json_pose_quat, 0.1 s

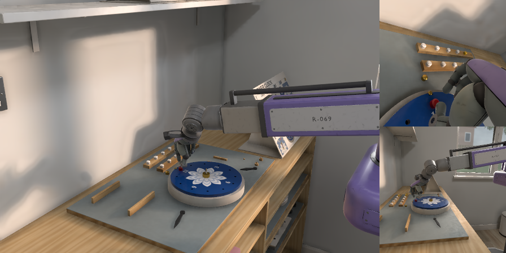R 706 -7 77, 0 0 -100, 76 -65 0, 3, tips 18 31 104, 18 64 105, 6 35 83, -8 30 75, -18 32 67. Base. Camera 25 978 650, 52 -79 -34, -83 -55 1
{"arm": {"position": [0.706, -0.007, 0.077], "rotation": [0.001, -0.909, -0.417, 0.000], "gripper": 0.003, "thumb": [0.018, 0.031, 0.104], "index": [0.018, 0.064, 0.105], "middle": [0.006, 0.035, 0.083], "ring": [-0.008, 0.030, 0.075], "little": [-0.018, 0.032, 0.067]}, "base": [0.000, 0.000, 0.000]}

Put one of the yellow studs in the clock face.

{"arm": {"position": [0.721, -0.026, 0.094], "gripper": 0.004, "middle": [0.006, 0.036, 0.086], "ring": [-0.009, 0.031, 0.077], "little": [-0.018, 0.033, 0.069]}}
